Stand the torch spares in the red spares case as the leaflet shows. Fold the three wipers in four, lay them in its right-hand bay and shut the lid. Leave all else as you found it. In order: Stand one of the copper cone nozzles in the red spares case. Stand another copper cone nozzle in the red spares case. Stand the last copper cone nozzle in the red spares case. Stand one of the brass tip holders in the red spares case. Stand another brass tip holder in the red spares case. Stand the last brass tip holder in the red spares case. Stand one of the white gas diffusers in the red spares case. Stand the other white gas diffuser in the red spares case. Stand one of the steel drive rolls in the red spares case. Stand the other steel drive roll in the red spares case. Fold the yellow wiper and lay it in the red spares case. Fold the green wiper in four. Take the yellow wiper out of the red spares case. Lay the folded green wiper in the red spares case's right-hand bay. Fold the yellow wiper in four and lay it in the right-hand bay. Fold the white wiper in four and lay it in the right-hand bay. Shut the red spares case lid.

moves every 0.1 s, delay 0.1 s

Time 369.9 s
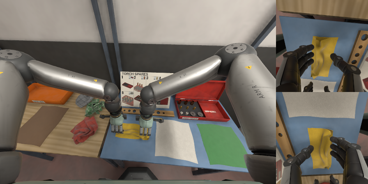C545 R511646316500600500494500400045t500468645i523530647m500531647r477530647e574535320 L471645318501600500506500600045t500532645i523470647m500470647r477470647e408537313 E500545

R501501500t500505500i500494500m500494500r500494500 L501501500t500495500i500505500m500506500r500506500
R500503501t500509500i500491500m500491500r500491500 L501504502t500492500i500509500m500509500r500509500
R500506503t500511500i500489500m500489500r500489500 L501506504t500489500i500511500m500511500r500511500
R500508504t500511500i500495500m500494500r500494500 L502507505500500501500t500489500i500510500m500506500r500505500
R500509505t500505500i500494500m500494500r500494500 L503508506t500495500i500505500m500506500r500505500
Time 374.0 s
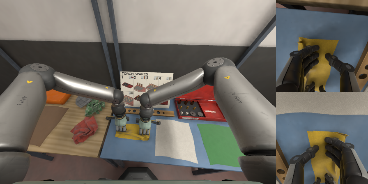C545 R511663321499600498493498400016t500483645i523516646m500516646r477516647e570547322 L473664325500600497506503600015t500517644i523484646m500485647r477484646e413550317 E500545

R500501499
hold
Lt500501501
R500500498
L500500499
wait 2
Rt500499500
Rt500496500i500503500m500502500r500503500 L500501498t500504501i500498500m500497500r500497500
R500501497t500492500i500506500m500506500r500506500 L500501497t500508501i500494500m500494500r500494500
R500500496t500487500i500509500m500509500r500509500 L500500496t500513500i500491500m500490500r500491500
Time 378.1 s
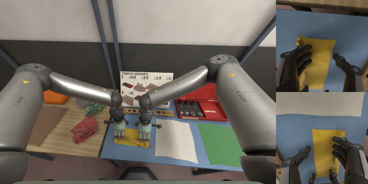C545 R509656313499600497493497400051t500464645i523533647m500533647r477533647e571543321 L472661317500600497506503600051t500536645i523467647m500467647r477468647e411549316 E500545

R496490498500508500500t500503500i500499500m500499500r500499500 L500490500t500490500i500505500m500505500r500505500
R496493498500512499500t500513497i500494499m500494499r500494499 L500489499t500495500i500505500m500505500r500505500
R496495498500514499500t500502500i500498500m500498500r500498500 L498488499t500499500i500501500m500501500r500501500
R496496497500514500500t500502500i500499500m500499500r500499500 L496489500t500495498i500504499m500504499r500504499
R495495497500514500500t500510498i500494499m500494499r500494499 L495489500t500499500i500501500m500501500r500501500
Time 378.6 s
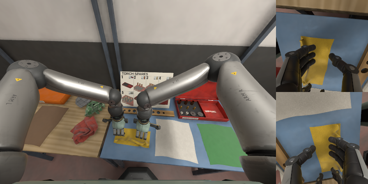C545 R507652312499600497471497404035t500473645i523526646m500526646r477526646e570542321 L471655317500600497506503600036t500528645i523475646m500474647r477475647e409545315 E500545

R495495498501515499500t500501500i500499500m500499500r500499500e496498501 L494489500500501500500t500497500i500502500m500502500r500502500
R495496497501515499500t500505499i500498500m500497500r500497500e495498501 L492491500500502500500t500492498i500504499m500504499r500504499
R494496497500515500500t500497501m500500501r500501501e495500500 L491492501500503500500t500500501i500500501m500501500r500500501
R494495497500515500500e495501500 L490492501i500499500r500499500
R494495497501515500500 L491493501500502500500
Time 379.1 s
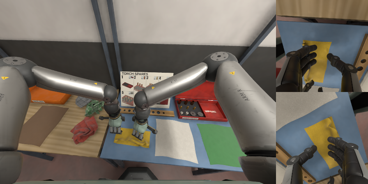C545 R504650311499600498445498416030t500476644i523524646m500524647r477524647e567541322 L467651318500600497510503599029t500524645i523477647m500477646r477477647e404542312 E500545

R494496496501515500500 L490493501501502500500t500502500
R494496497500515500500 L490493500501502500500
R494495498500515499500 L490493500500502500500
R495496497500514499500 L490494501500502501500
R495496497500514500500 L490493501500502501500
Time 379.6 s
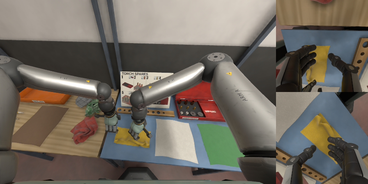C545 R501648310500600499424499435031t500475645i523524646m500524647r477524647e565543322 L461647319500600498514502599031t500526645i523476646m500477646r477476646e399539309 E500545

R495497497501515500500 L490493501500502500500
R496498497501515500500 L491493501501502500500
R495498497500515500500 L490493500
R494498498500515500500 L490493500500502500500e494494494
R494499498500515499500 L491493501500502500500
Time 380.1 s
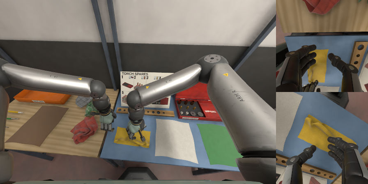C545 R497647309500600499408500460031t500475645i523524646m500524647r477524647e562545322 L455644320500600498517502598031t500526645i523476646m500477646r477476646e394537305 E500545

R494500498500515500500 L491493501500502500500
R494500498500514500500 L490493501500502500500
R494501499500514500500 L491493501501502500500
R494501499501513500500e493502500 L492494500
R496501499501512500500e495502500 L493494500500501501500
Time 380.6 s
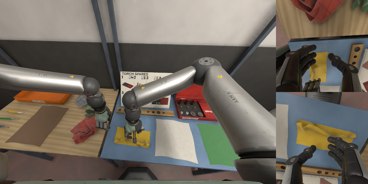C545 R494647309500600499401500486031t500475645i523524646m500524647r477524647e559547322 L450641321500600499521501598031t500526645i523476646m500477646r477476646e389535301 E500545

R497501499500510500500e496502500 L494495500500502501500
R498501499500509500500 L495495500
R498501498500508500500 L495496500500501500500
R498500498500506500500 L496497500
R499500499500505500500 L497497500
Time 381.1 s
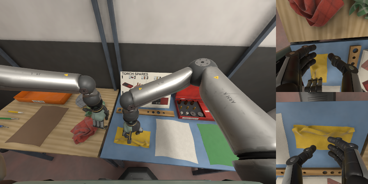C545 R492648308500600499400500503031t500475645i523524646m500524647r477524647e557548323 L446639321500600499523501597031t500526645i523476646m500477646r477476646e386534298 E500545

R499500499500504500500 L498497500
R500500499 L500498499
hold
hold
R502499498501499501500t500498500i500502500m500502499r500501499 L502499498t500502500i500498500m500497500r500498500
R503499498501497501500t500496500i500504500m500504499r500504499 L503500497500500499500t500504500i500496500m500495500r500496500
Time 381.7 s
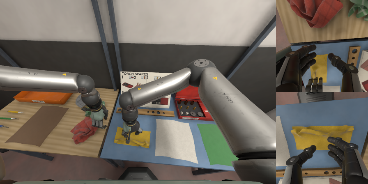C545 R491648308500600499400500506031t500475645i523524646m500524647r477524647e557548323 L446638321500600499523501597032t500526645i523476646m500477646r477476646e386534298 E500545

R504499498501495501500t500496500m500504500r500504500 L504500497499500499500
R505499497501493501500 L505501496499499499500
R506499496501492501500 L506501495499498499500
R506499496501491501500 L507501495498498498500
R507499496501489502500 L508501494498498498500
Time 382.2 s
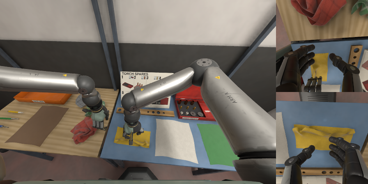C545 R493648307498600501400499494039t500471645i523528646m500527647r477528647e560548323 L448639320502600497521502598040t500530645i523472646m500472646r477472646e386535298 E500545

R508499496501488502500 L508502493498498498500
R509498495502487502500 L509502492497498497500
R509498495502486502500 L510502492497498497500
R509498495502485502500 L510502493497497497500
R509498495502485502500 L510502492497497497500
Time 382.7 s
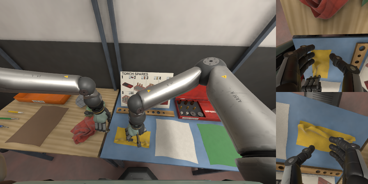C545 R497648306494600503405496470039t500471645i523528646m500528647r477528647e566546322 L452641316507599492517506598040t500530645i523472646m500472646r477472646e386537299 E500545

R509499495501485502500 L510502492497497498500
R510499495501486502500e514497498 L510502492497497498500
R510499495502486502500e513495498 L510503492498498497500e502502502
R509499494502485502500 L510503492498498497500
R509498494502485502500 L510503492497497497500
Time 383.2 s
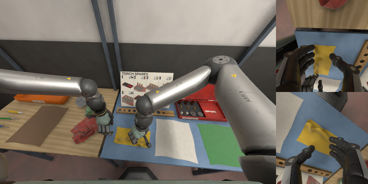C545 R502648303490599504417494444039t500471645i523528646m500528647r477528647e572545321 L457642312512598488513511599040t500530645i523472646m500472646r477472646e387539300 E500545

R509499496502485502500 L509504493497497497500
R507500496502485502500 L509505493
R505500496501486502500 L510505493
R505501496500486502500 L510505493
R505502496500485502500 L510505494
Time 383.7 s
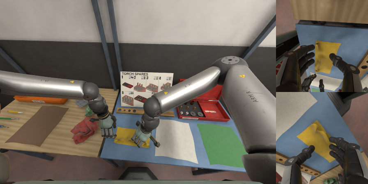C545 R505648302485599503437493423039t500471645i523528646m500528647r477528647e580545320 L463645309516598485510514599040t500530645i523472646m500472646r477472646e389542302 E500545

R504502496499485502500 L509506493
R503503497499485502500 L509506493
R501504497499485502500 L509506494
R501504497499486501500e503502499 L509506494
R501503497499486501500e502501499 L509506494
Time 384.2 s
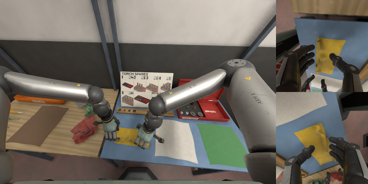C545 R506650300482598497461490408039t500471645i523528646m500528647r477528647e584547319 L467649306516598485510514599040t500530645i523472646m500472646r477472646e392545306 E500545

R500503497499487502500 L508505494
R501503498499489502500 L506504495
R501503497499490501500 L506504495
R500502498499492500500 L505503496
R500501498499493501500 L504502496
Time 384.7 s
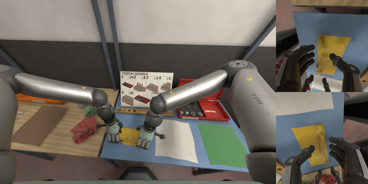C545 R507651299481598491483487402039t500471645i523528646m500528647r477528647e585548319 L471651304516598485510514599040t500530645i523472646m500472646r477472646e395547308 E500545

R500501498499494501500 L503502497
R500501498500496500500 L503501497
R500500499 L502500498
hold
hold
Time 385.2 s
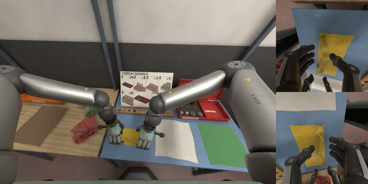C545 R506652299481598488490486401039t500471645i523528646m500528647r477528647e585548319 L472652303516598485510514599040t500530645i523472646m500472646r477472646e396547309 E500545

R500501499 L500502499501500501500
R500504499501500499500 L500504499501500502500
R499507499501499497500e487500504 L500507499501500502500
R498509498501499496500 L499509499502501503500
R498510498501500496500 L499511498502501503500
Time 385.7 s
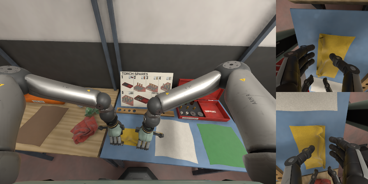C545 R506655299485598490491488401039t500471645i523528646m500528647r477528647e580549320 L472656303513598487510512599040t500530645i523472646m500472646r477472646e399549311 E500545

R499510498501500497500 L499511498502500503500
R498509498502500497500 L499510499503500504500
R498509498502500497500 L500509499503500504500
R499507499501499497500 L500507499e510502504
R500505499 L500505498501500501500
